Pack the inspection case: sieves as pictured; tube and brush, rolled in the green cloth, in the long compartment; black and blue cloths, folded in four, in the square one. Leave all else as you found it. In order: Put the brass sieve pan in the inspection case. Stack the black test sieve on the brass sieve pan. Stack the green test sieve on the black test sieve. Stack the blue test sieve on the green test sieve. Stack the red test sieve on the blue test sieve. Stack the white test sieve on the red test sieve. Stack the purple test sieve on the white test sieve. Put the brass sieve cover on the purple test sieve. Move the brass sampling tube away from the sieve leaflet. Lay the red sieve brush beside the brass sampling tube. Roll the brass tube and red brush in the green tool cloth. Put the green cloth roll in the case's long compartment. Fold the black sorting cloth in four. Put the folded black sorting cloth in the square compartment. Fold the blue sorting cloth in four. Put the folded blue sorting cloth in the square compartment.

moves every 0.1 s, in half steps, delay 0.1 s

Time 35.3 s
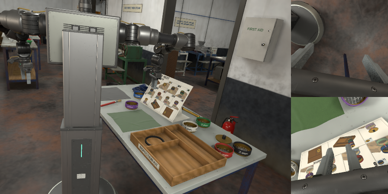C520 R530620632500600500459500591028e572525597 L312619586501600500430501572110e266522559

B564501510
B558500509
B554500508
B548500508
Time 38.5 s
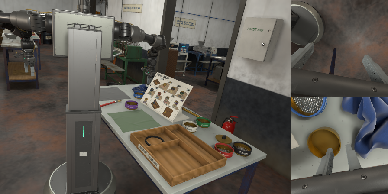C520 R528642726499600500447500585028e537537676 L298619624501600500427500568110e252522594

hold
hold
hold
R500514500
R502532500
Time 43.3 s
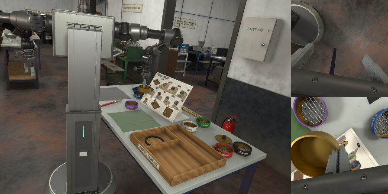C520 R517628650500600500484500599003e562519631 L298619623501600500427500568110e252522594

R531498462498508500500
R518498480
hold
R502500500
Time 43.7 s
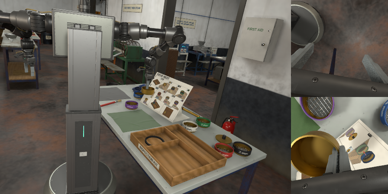C520 R521628645500600500487500599003e563516624 L298619623501600500427500568110e252522594

hold
hold
B500500498
B500500491
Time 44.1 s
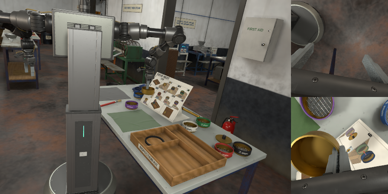C520 R521628645500600500487500599003e563516623 L298619623501600500427500568110e252522594

B500500480
B500500469
R501500498500502500500 L502500501 B500500459
B500500450
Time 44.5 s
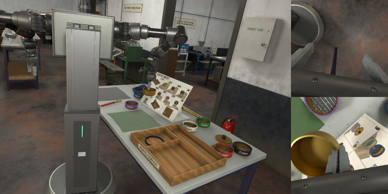C520 R525628638500600500493500600003e565516616 L301619630501600500431500572110e253522602

B500500441
B500500434
L501500502 B500500427
R501498497 B500500423
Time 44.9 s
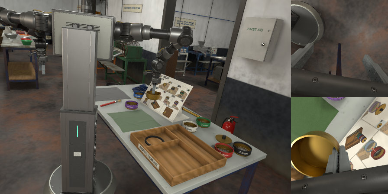C520 R534628617500600500511500599003e570516591 L312619649501600500444500583110e260522627

B500500417
B500500415
B500500413
B500500414
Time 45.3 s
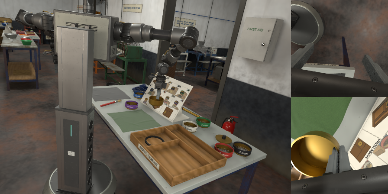C520 R541628584500600500537500593003e567516545 L335619673500600500468501595110e281522668

B500500414
B500500419
B500500423
B500500429
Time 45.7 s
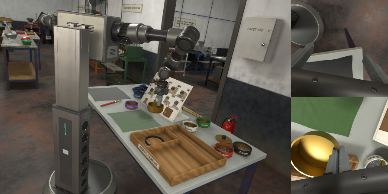C520 R540628557500600500555500583003e559516518 L357619686500600500488501599110e300522691

B500500436
B500500442
R499500502 B500500452
L497500501 B500500461
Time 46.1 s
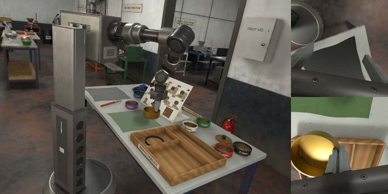C520 R535628534500600500569500572003e546516491 L378619694500600499506500600110e324522710

R501498503 B500500471
B500500482
L498500499 B501500491
R499500502 L496500498 B509500489
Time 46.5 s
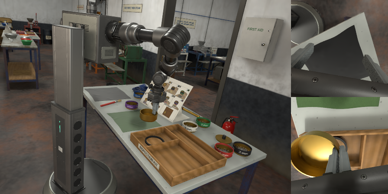C520 R532628525500600500575500567003e538516479 L386619697500600500514500599110e336522717

B523500476
R501500503 L503502503 B539499459
L512502509 B551498446
R507502504 B557497439
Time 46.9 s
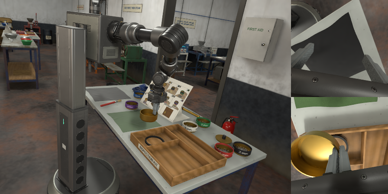C520 R533628524500600501580499560003e537516478 L402619706501600500522500598110e349522727

B556497442
L500500498 B548498451
B536499464
L491498494 B518500480
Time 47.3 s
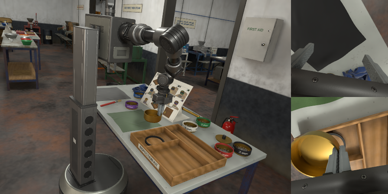C520 R540628522499600500589501547003e534516475 L441619724500600499537501593110e397522755

R494496497
R496496499 L488498496
hold
hold
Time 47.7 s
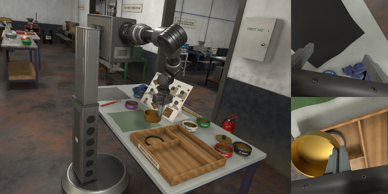C520 R539628521500600500589500545003e534516475 L442619724500600500539500592110e399522756

hold
hold
hold
hold
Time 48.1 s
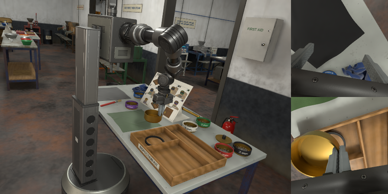C520 R540628521500600500589500545003e534516475 L443619724500600499539501592110e399522756

hold
hold
R509512491
R517526480
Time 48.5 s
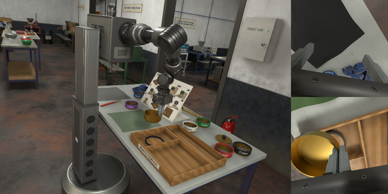C520 R540629521500600500589500545003e534516475 L443619724500600499539500592110e399522756

R525544465
R528556459
R525564463
R518562474
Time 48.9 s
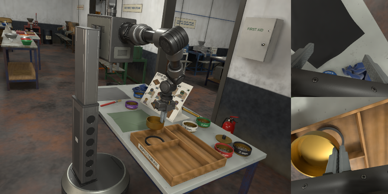C520 R545637515500600500589500545003e536518476 L442619724500600499539500592110e399522756

R510552485
R505538493
R501520496
R498506500
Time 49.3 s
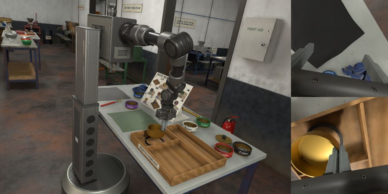C520 R547648512500600500589500545003e543523480 L443619724500600499539500592110e399522756

hold
hold
hold
R500504500
R500512500
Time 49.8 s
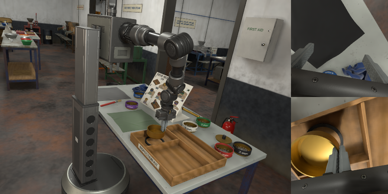C520 R547648512500600500589500545003e543523480 L443619724500600499539500592110e399522756

R500522500
R500528502
R500534502
R502534502
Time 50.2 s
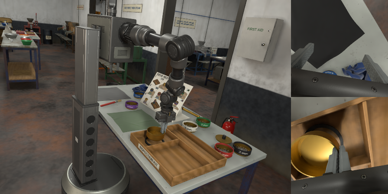C520 R547652512500600500589500545003e547527483 L443619724500600499539500592110e399522756

R500532500
R500526500
R498520500
R498514500
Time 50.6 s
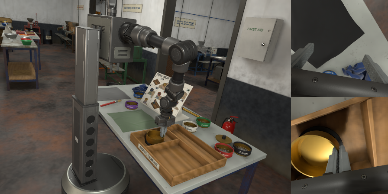C520 R547659512500600500589500545003e551531487 L443619724500600499539500592110e399522756

hold
hold
hold
R500504500
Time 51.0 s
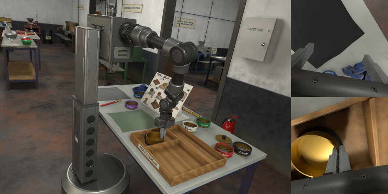C520 R547660512500600500589500545003e552532487 L442619724500600499539500592110e399522756

R500506500
R500508500
R500510500e498508502
hold
hold
